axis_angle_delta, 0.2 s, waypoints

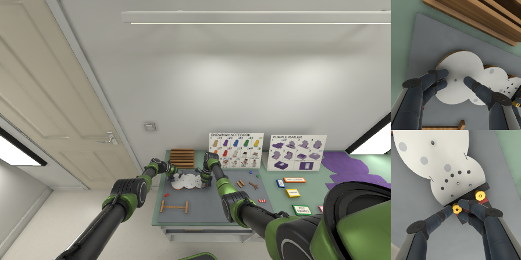R 541 -183 909, 1 -1 -100, 76 -65 1, 8, tips 0 -13 145, 12 13 146, -12 11 146. L 628 14 909, 1 -21 -98, 2 -98 21, 28, tips 0 23 145, 12 -22 147, -12 -23 146. Base. Camera 116 -19 1849, 72 -16 -68, -21 -98 0

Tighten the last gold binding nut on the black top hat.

right position: 0.1 0.2 0.1; rotation: 0.03 0.01 -1.00 41.5; gripper: 0.0; thumb: 0.0 0.8 -0.3; index: 0.0 -0.6 -0.2; middle: 0.0 -0.4 -0.1
left position: -0.2 0.0 -0.3; rotation: -0.95 0.28 0.17 0.2; gripper: 3.1; thumb: 0.0 0.0 0.0; index: 0.0 0.0 0.1; middle: 0.0 -0.5 0.2
base: 0.0 0.0 0.0
